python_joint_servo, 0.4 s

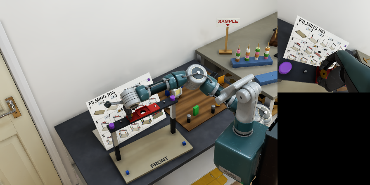R joints 121 -12 -99 61 88 -103 104, 556 170 1052, 0 0 -100, 79 -62 0, 21, tips 15 29 124, 23 61 125, 6 67 126, -9 41 57, -22 41 52. Torso joints 558. Base. Camera -286 852 2085, 57 -52 -64, -73 -67 -11
arm.servo_j([2.116, -0.210, -1.729, 1.062, 1.544, -1.797, 1.821])
arm.gripper.move(0.021)
arm.move_thumb(0.015, 0.029, 0.124)
arm.move_index(0.023, 0.061, 0.125)
arm.move_middle(0.006, 0.067, 0.126)
arm.move_ring(-0.009, 0.041, 0.057)
arm.move_little(-0.022, 0.041, 0.052)
torso.move(0.558)
base.move(0.000, 0.000, 0.000)

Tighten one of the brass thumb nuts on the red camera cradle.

arm.servo_j([2.032, 0.047, -1.583, 1.385, 1.409, -1.472, 1.275])
arm.gripper.move(0.031)
arm.move_thumb(0.015, 0.024, 0.124)
arm.move_index(0.023, 0.069, 0.125)
arm.move_middle(0.006, 0.071, 0.126)
arm.move_ring(-0.010, 0.041, 0.064)
arm.move_little(-0.021, 0.039, 0.058)
torso.move(0.559)
